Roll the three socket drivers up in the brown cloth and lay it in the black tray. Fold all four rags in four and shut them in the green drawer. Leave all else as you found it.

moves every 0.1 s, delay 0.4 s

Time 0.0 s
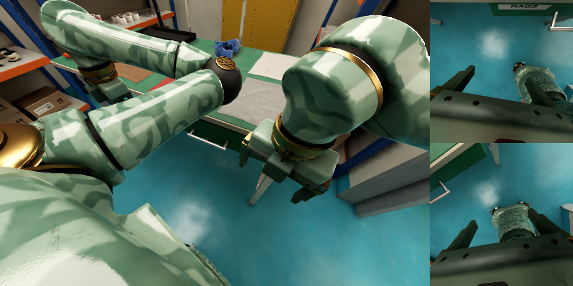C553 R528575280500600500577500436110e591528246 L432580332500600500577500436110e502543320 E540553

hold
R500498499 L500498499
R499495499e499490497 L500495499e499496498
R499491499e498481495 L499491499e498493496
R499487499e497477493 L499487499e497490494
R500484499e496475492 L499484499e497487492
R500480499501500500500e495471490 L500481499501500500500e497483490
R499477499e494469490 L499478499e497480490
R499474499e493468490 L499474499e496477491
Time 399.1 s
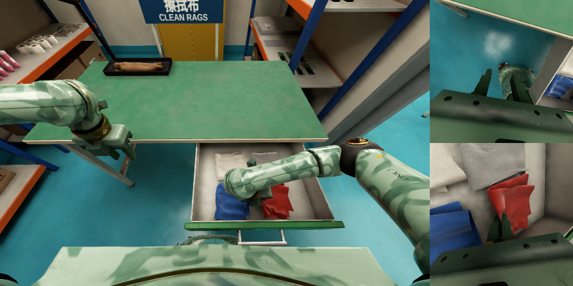C556 R547646282553585500585447500004e586579290 L429602302500600500600500501041e371527265 E500556

hold
hold
hold
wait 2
R496498499500500503500
R492496500500500508500e507498499
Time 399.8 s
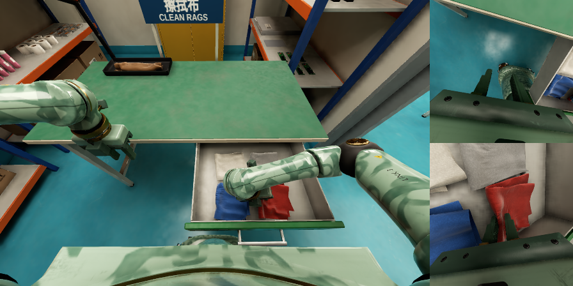C556 R547646282553585500585447500016e586579290 L429602302500600500600500501041e371527265 E500556

R488496500500500512500e511497497
R484495500500500515500
R487492499500500515500
R492488499500500515503
R496484499500499513500
R498480500500499511500
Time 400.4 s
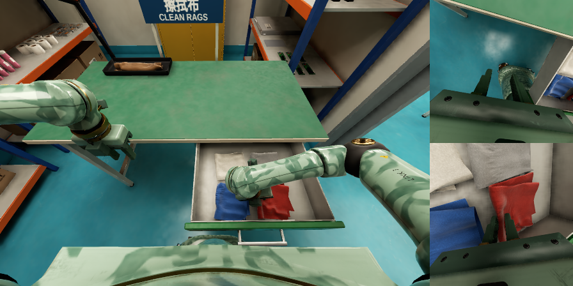C556 R543645282544590500590456500016e589578290 L429602302500600500600500501041e371527264 E500556

R499479500500500509500
R500480499500501507500
R501484499500500505500
R501489500499500503500
hold
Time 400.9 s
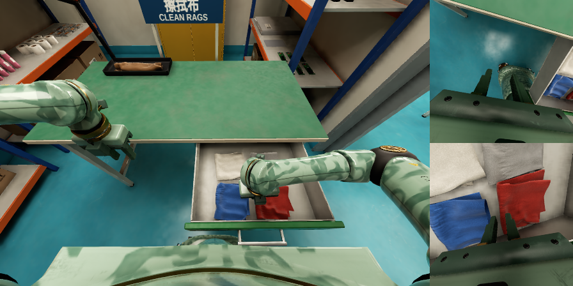C556 R539638282519598501598481501019e600577284 L429602302500600500600500501041e371527265 E500556

R500498499500500500500
hold
hold
R505500505501496500503
R510499512503492501504
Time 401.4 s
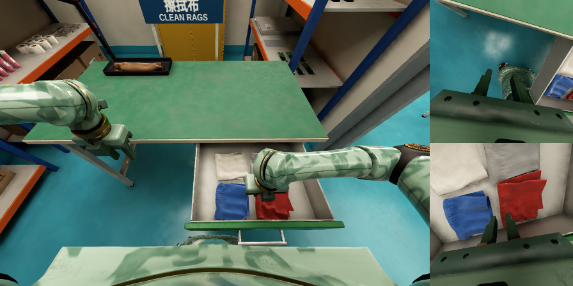C556 R539630282511599500599489501019e605573283 L429602302500600500600500501041e371527265 E500556

R515498517505488501500
R518497520506484500500
R518498521507483500500
R518497521507483501505
R518497519507483501500
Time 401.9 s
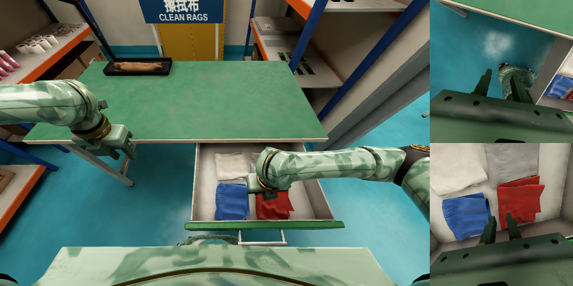C556 R541630285510599503599489506023e607572281 L429602302500600500600500501041e371527265 E500556

R517497518507483501500
R516497516507483500500
R516497515507483500500
R516496514508484498500
R516496512510486495500
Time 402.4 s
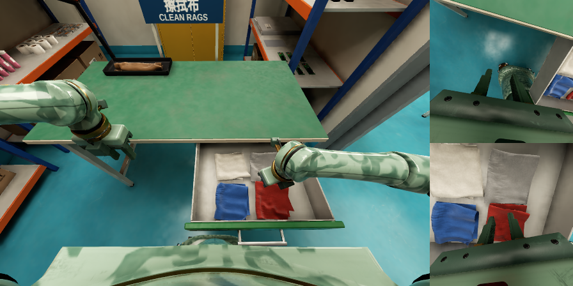C556 R551629296506598517593488535028e618569272 L429602302500600500600500501041e371527265 E500556

R516496512511488493500
R517496512512488492500
R517496512512488492500
R517496512511489492500
R516495511512489492500
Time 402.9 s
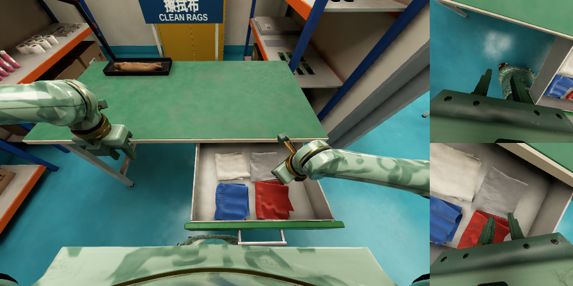C556 R560627304502595533578478559028e626564263 L429602302500600500600500501041e371527265 E500556

R515495510512489492500
R514495509512488492500
R514495509512488492500
R514495508512489492500
R513494507512489492500
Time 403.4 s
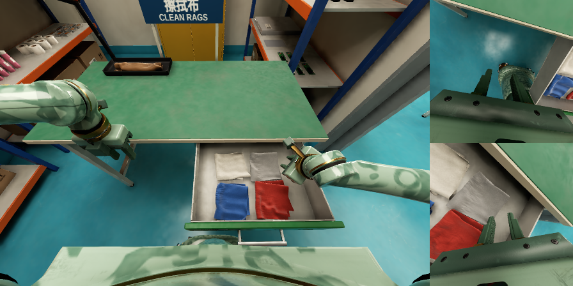C556 R569625311506585553558454567028e630561255 L429602302500600500600500501041e371527265 E500556

R511493505511489492500
R510493503510489492500
R506496502507493495500
hold
hold
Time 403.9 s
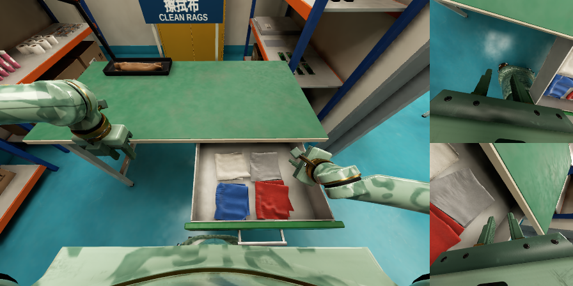C556 R576622316504570571534432565028e634557247 L429602302500600500600500501041e371527265 E500556

R500499500
hold
hold
hold
R500499500
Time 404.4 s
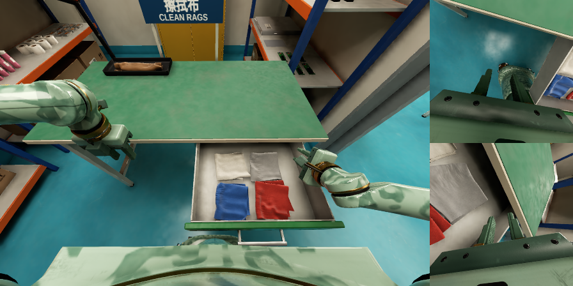C556 R579620317501562578522424561028e635554244 L429602302500600500600500501041e371527265 E500556

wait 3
R504496498507497497500
R507491495513495494500
R507488487516495494500
R505485479517497494500
R503484470518498495500
R501484464518498495500
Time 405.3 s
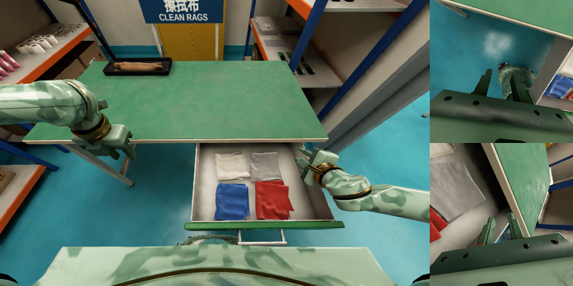C556 R580619316501557582518419556028e636554243 L429602302500600500600500501041e371527264 E500556

R499485460518499495500
R496486459517499495500
R494490459514498496500
R493495459509498497500
R491502458502497499500
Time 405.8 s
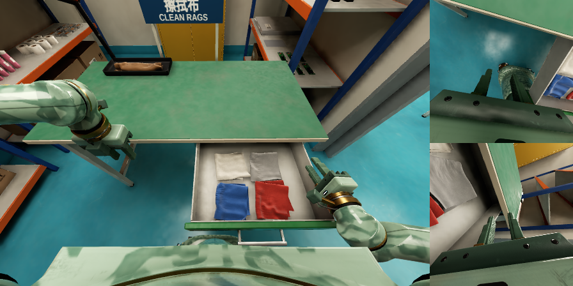C556 R582611302500529596506404529028e637552236 L429602302500600500600500501041e371527265 E500556

R490508458497497500500
R489511459495497500500e497512496
R488513460494497501500
R488515460493497501500
R488517460493497500500
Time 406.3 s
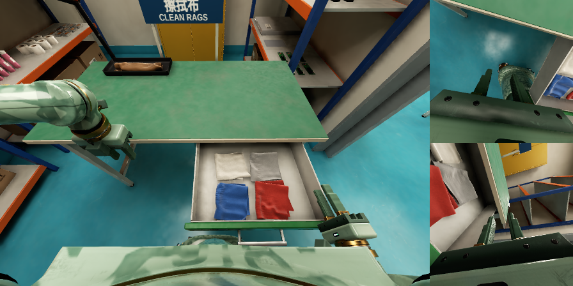C556 R578609279496514599500401514028e636557231 L429602302500600500600500501041e371527265 E500556

R487519463491497501500
R486521467489496502500
R483521474487494502500
R480521480485493503500
R475521485483493504500e496509506
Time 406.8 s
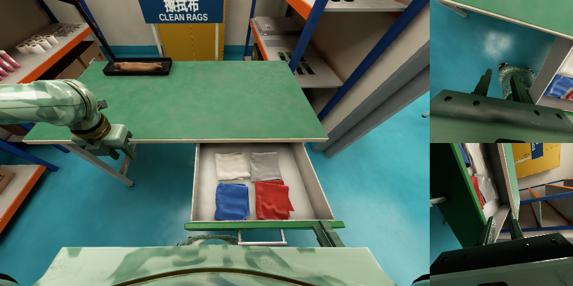C556 R572616257491526596500403526028e634564228 L429602302500600500600500501041e371527265 E500556

R471522488483493504500e494513509
R467523491483493504500
R466523494483493504500
R472518497486494503500
R480511499491496502500
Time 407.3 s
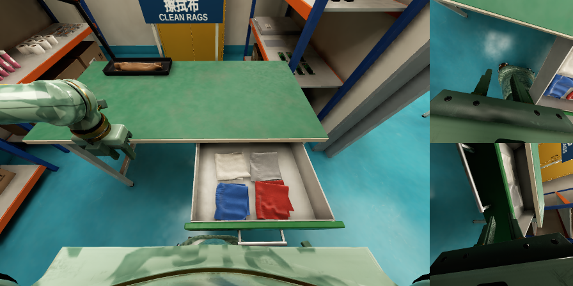C556 R561628245479550584501414551028e632570226 L429602302499600500600501501041e371527265 E500556

R490505500495498501500
R497502500
hold
hold
R499502503
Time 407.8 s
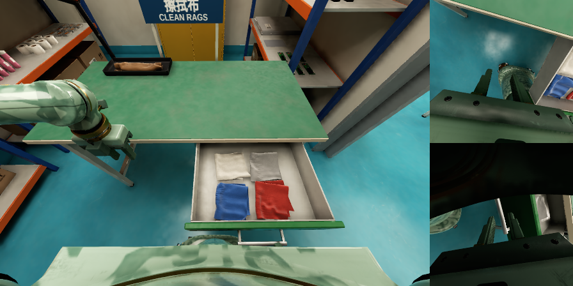C556 R546638243469566568500428570028e627579231 L429602302499600500600501501041e371527265 E500556

R498506507
R496509510
R495510512
R495509510
R496506507
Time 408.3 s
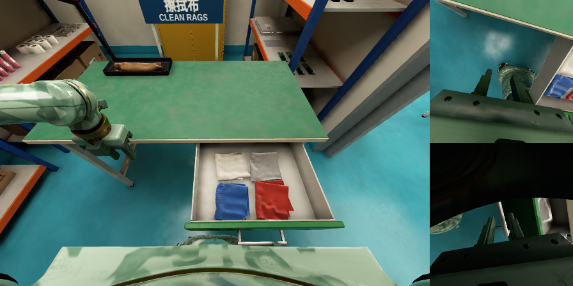C556 R546639244468567567500429571028e627579231 L429602302499600500600500501041e371527265 E500556

R498503504
R500501501
hold
hold
R500499499500500500472
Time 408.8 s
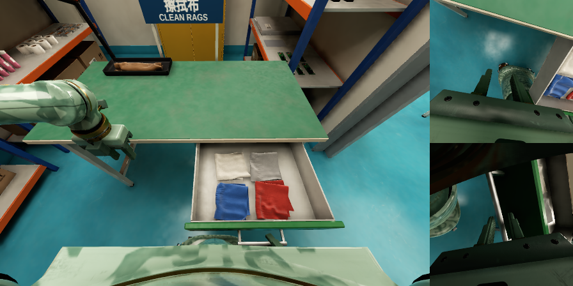C556 R544643249468567567500429571028e625582234 L429602302499600500600500501041e371527265 E500556

Re499501503
hold
R500499501
hold
hold
R500499503
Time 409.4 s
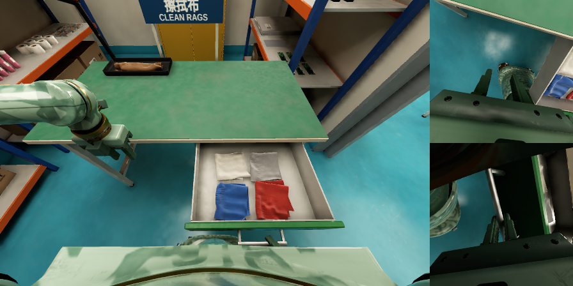C556 R544644249469567567499429571011e625582235 L429602302500600500600500501041e371527265 E500556

R500499508
R500499515
R500499523
R500499527
R501499527
R501499527
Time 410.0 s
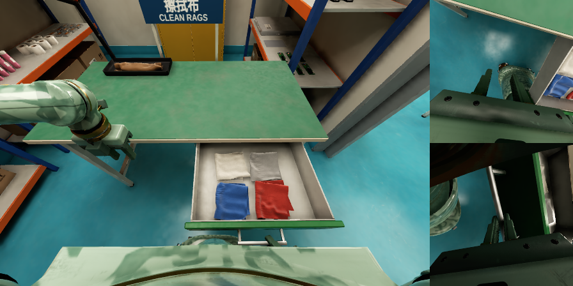C556 R544644250469568566498430571011e625582236 L429602303500600501600500501041e371527265 E500556

R501499528
R501499527
R501499527
R501499527
R501499528
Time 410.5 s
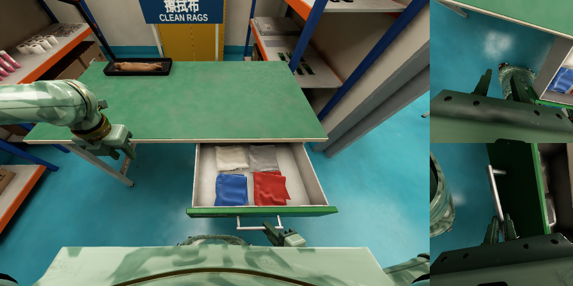C556 R544644261468568566498430572011e626580240 L429602303500600501600500501041e371527265 E500556

R501499528
R502499527
R502499527
R502499527
R502499528
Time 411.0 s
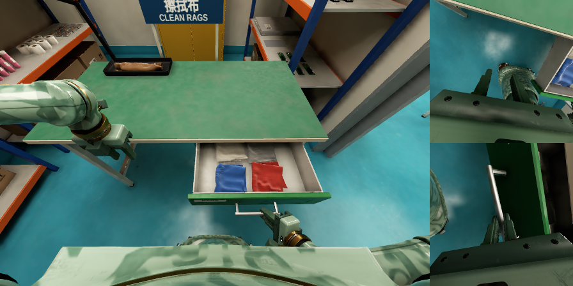C556 R543644272468568565498430572011e626578244 L429602303499600501600501501041e371527265 E500556

R502499528
R502499528
R502499528
R502499527
R502499528
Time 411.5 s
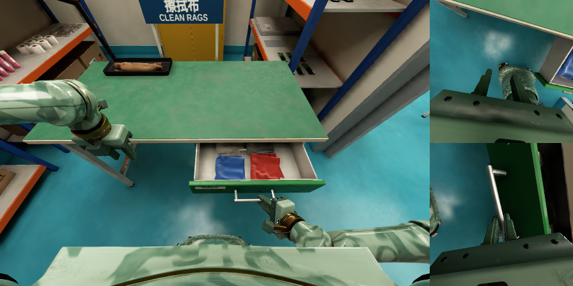C556 R543644283468568565498430572011e626576249 L429602303500600501600500501041e371527265 E500556

R503499528
R503499528
R503499528
R503499528
R503499527
